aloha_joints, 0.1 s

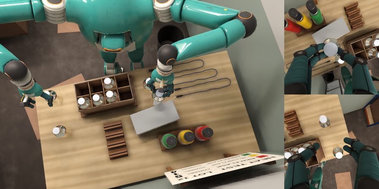R joints 115 99 -90 127 -87 74 -35, 436 -321 275, 35 -2 -94, -5 -100 0, 62, tips 0 -40 145, 12 39 146, -12 39 146. L joints 112 86 -74 134 -83 80 -29, 397 202 300, 34 -7 -94, -23 -97 -2, 25, tips 0 20 146, 12 -24 147, -12 -19 146. Torso joints 463. Base. Camera 613 122 1238, -21 1 -98, 2 100 0
[1.958, 1.503, -1.286, 2.343, -1.440, 1.397, -0.504, 0.20, 0.000, 0.020, 0.146, 0.012, -0.024, 0.147, -0.012, -0.019, 0.146, 2.013, 1.730, -1.573, 2.208, -1.519, 1.290, -0.604, 0.49, 0.000, -0.040, 0.145, 0.012, 0.039, 0.146, -0.012, 0.039, 0.146, 0.463, 0.000, 0.000, 0.000]

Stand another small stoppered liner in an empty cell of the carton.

[2.005, 1.372, -1.269, 2.352, -1.421, 1.395, -0.445, 0.08, 0.000, 0.009, 0.141, 0.012, -0.014, 0.144, -0.012, -0.010, 0.144, 2.020, 1.736, -1.568, 2.212, -1.515, 1.296, -0.605, 0.49, 0.000, -0.041, 0.145, 0.012, 0.039, 0.147, -0.012, 0.039, 0.146, 0.461, 0.000, 0.000, 0.000]
